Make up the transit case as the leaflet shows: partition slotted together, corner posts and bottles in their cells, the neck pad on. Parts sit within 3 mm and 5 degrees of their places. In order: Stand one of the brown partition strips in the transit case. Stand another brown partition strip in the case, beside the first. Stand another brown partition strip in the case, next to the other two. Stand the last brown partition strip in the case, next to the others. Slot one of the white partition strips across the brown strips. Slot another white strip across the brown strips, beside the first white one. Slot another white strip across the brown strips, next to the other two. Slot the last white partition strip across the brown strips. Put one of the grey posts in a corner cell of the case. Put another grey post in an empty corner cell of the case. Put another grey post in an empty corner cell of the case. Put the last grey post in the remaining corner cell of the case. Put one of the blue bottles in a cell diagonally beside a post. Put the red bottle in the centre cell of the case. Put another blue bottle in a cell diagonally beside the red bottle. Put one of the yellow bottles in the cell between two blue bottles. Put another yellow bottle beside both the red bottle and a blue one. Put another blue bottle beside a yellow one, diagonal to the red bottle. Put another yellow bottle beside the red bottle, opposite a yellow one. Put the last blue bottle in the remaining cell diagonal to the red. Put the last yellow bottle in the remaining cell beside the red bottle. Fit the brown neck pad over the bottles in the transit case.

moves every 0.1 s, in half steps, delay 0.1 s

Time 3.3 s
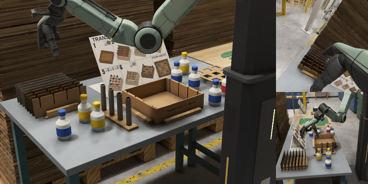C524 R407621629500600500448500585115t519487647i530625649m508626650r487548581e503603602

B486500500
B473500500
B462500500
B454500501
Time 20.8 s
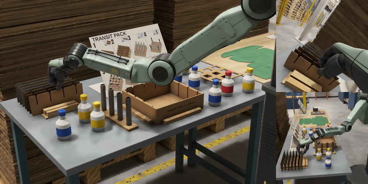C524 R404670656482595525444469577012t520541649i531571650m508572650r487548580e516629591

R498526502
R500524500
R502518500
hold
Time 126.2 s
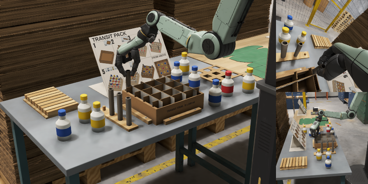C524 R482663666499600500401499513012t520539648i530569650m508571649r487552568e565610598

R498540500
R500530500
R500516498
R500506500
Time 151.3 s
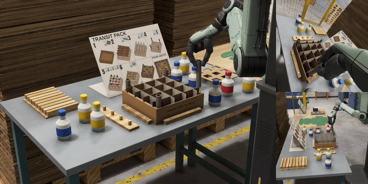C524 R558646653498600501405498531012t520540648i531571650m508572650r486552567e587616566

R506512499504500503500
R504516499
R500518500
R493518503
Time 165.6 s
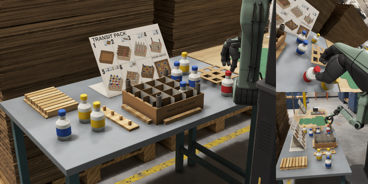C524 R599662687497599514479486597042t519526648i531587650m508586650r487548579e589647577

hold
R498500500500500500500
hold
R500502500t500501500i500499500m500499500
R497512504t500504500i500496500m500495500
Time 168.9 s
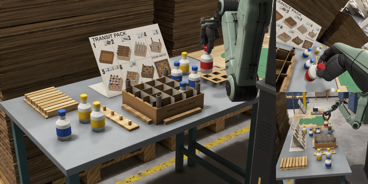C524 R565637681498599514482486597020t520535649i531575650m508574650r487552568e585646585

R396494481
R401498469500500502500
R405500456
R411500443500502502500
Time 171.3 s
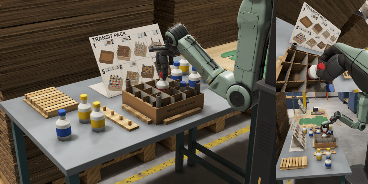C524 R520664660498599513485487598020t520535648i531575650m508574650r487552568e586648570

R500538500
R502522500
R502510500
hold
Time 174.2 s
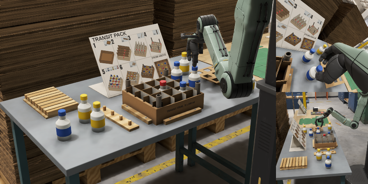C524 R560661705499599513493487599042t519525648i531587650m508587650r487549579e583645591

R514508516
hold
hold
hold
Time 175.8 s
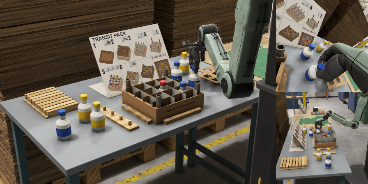C524 R561671708500599514494486599023t520533649i531576650m508574651r487549579e583645590

Rt501516495i499491497m500493496
Rt501512497i499493498m500494497r500500496
Rt500513497i499492498m500493498r500500497
Rr500500497
Rt501514497r500500497
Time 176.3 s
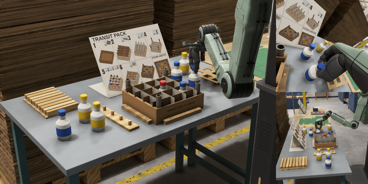C524 R561671708500599514494486599021t520534648i531574650m508574650r487549575e583645590

Rm500493497r500501497
R500496500t501515496r500501497
R497480493i498492497r500501497
R490460486t502516496m499492497r500501497
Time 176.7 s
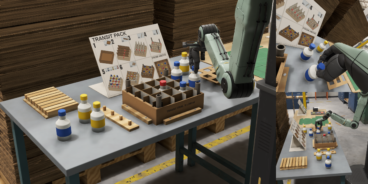C524 R561670707500599514494486599020t519534648i531574650m508573650r487550571e583645590

R480442471t502518495i498491497m499491496
R472428455500498500500t502519495i499490497r500501498
R467422447
R465422446498498500500
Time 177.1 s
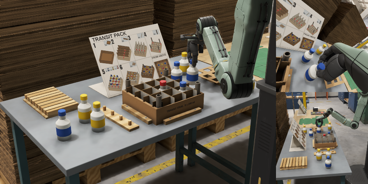C524 R557657700499599515493485599020t519534648i531574650m508573650r487551568e582646588

R465422448498496500500
R465420448
R464422444
R460428440498498500500
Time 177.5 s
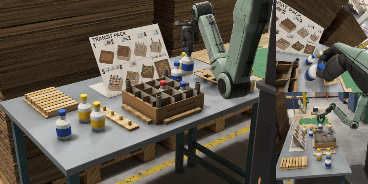C524 R549639688499599515492485599020t519534649i532574650m508573650r487551567e578645591

R455442433498496500500
R452456426
R449472420498496500500
R445488417
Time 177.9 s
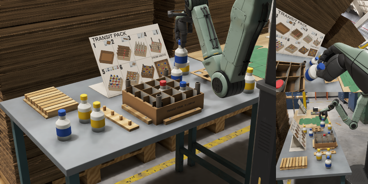C524 R539628673499599515490485598020t519534649i532574650m508573650r487551567e573644590

R446506415
R447518417498498502500
R449534420498496502500
R452546424498496500500
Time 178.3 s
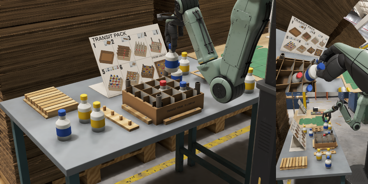C524 R527630655498599515488485598020t519534649i532574650m508573650r487551567e575646579

R457554433
R462556442498498500500
R470544455
R480530469498498502500
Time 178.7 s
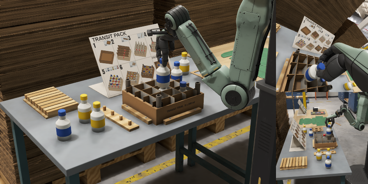C524 R517642640499599515487485598020t519534649i532574650m508573650r487551567e583647571

R492514485
R499502496
hold
hold
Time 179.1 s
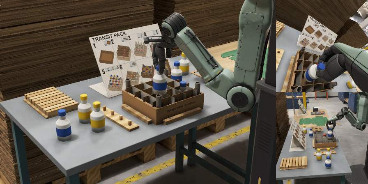C524 R515644637498599514486486598020t519534649i532574650m508573650r487551567e584647571

R502502500496498501500
R504506503494498501500
R504514503494498501500t503519494
R502520500
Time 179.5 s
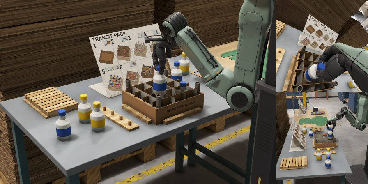C524 R516646638497599511485489598020t519534649i532574650m508573650r487551567e584647570

R502526500
R500532500
R500546498
R500560498
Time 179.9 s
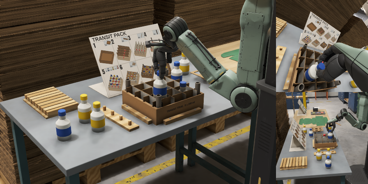C524 R516653638497599510485490598020t520534648i532574650m508573650r487551567e590647568

R500566500
R500564500
R500548498
R500528498
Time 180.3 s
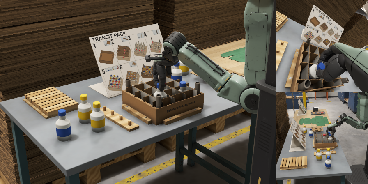C524 R516667638497599510485490598020t520534648i532574650m508573650r487551567e596647564

R502512500
hold
R500498500
hold
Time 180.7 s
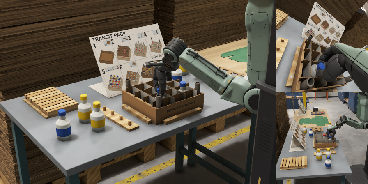C524 R516670638497599510485490598020t520534648i532574650m508573650r487551567e597647564

R500500500t502514496i498493498m500494498
Rt501505499i499498499m500498499
R500498500t500499500i500501500m500501500
R500496500
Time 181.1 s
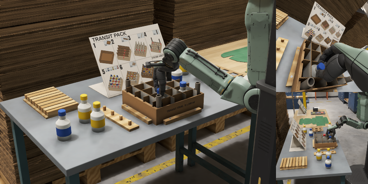C524 R516670638497599510485490598021t520534649i531575650m508573650r487551567e597647563

Rm500501500
Rt500499500i500501500
Rt500498500i500503500m500503500
Rt500493500i500509500m500509500r500499503
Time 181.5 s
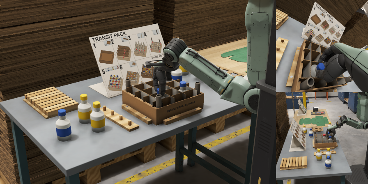C524 R516669638497599510485490598025t520532649i532576650m508575650r487551567e597647564

R500496500t500492500i500512500m500512500r500498507
R500478500t500495500i499508500m500509500r500498509
R502454500i499503500r500498507
R507430505t500501500r500499505
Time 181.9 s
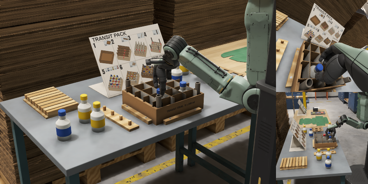C524 R516664638497599510485489598043t520525649i531587650m508587650r487549576e595647565

R516420514500498498500r500500503
R537446534
R561480551500498500500
R570494559500498500500
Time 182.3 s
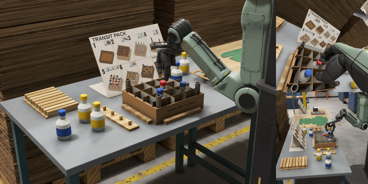C524 R524653645497599510483490598042t520526649i531587650m508587650r487549579e591647566

R570498559502498498500
R570500557502498498500
R571500555
R571500553502500500500
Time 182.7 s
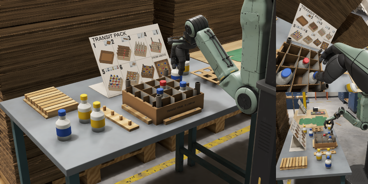C524 R540652657497599510481490598042t520526649i531587650m508587650r487549579e591647563

R574502549502498498500
R578502546502498498500
R581500542
R581500538502500498500
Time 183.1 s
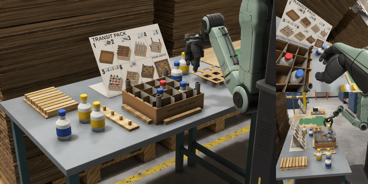C524 R558652668496599511480489597042t520526649i531587650m508587650r487549579e588647564

R584500537502498498500
R590500533
R593502530502500498500
R596502532502498498500
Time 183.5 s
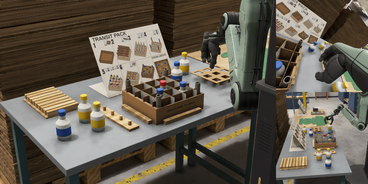C524 R577652675496599512478488597042t520526649i531587650m508587650r487549579e587648569

R598506533
R600510537500498498500
R599514539
R597518541502498498500
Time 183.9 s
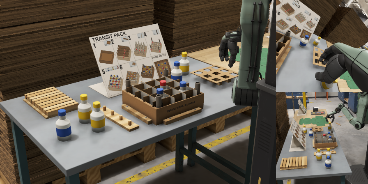C524 R600655683496599512476487596042t520526649i531587650m508587650r487549579e590647579

R593524542
R589526543
R583526542500500498500
R564522534500498498500
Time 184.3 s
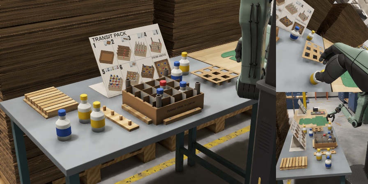C524 R618659691496599513475487596042t520526649i531587650m508587650r487549579e596646587

R543514523
R521506511
hold
hold
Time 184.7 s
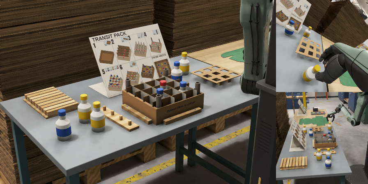C524 R626662696496599513474487596042t520526649i531587650m508587650r487549579e601644593

hold
hold
R499512504502500500500t500503500i500496500m500496500
R497522508t500505500i500494500m500494500
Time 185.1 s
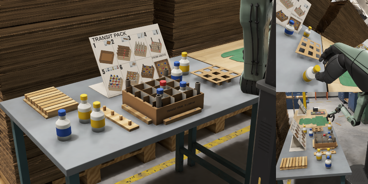C524 R626663696496599513474486596041t520526649i531586650m508586650r487549579e600644592

R495528505
R497528504t499504500i500494500m500494500
R500524502t499503500i500494500m500494500
R500520498t500503500i500494500m500494500
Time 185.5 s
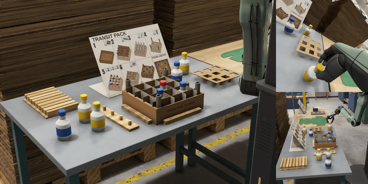C524 R625669697496599514474486596029t520531649i531579650m508579650r487549579e600644591

R500512498t500504500i500494500m500494500
Rt500504500i500499500m500494500
Rt500502499i500497499m500498499
Rt501510497i499494498m500496497r500500498
Rt501516495i498491497m500493496r500500496
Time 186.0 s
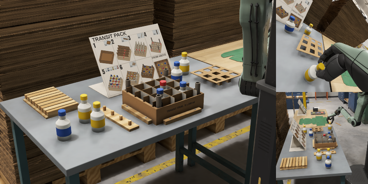C524 R625671697496599514474486596022t519533649i531575650m508574650r487549579e599645590

Rt501513497i499493498m500494498
Ri499492498m500494498r500500497
Rt501513497r500500497
Rr500500497
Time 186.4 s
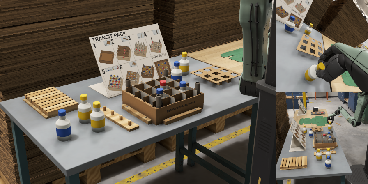C524 R625671697496599514474486596021t519534648i531575650m508574650r487549575e599645590

Rr500501497
Rt501514497r500501497
R498496500m500493497r500501497
R492478497500498500500t502514496i498492497r500501497
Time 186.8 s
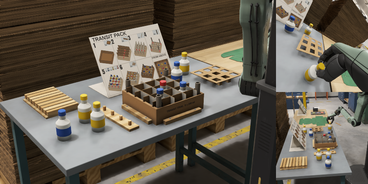C524 R625671697496599514474486596020t519534648i531575650m508574650r487550571e599645590

R485456492500494500500
R470432483500488500500t502517495i498491497r500501498
R455416477500484500500t502519495i498490497m499492497r500501499
R449410472500482500500
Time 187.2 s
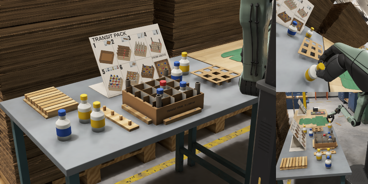C524 R620659694496599514468486594020t520534648i531574650m509573649r487551568e599644592

R447408472500480500500
R443410473500478502500i499490497
R437416473498478502500
R430426469498478502500
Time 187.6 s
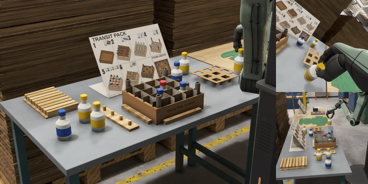C524 R608640688494599514454485588020t520535648i531575650m508573650r487551568e601642598

R418438470498478502500
R407456470498478502500
R401470471498478502500
R397484471500478502500
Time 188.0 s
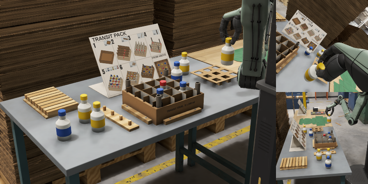C524 R589628681492599512440486579020t520535648i531574650m508573650r487551568e597642602

R397494469500478502500
R398498463500478502500
R401498457500480502500
R404498450500480502500
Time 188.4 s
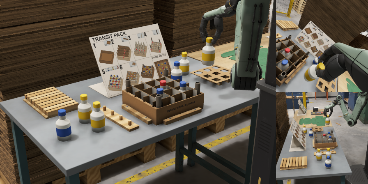C524 R566627674491599511428486568020t520535648i531574650m508573650r487551568e590643599

R405498444500480502500
R410500438498480502500
R415502433498478502500
R421510430499478504500
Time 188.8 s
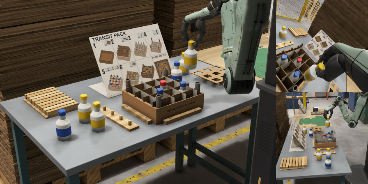C524 R546627661490599508419487557020t520535648i531574650m508573650r487551568e584645593

R425524432499476504500
R439550447500476502500
R457570461500476502500
R477566478500482502500
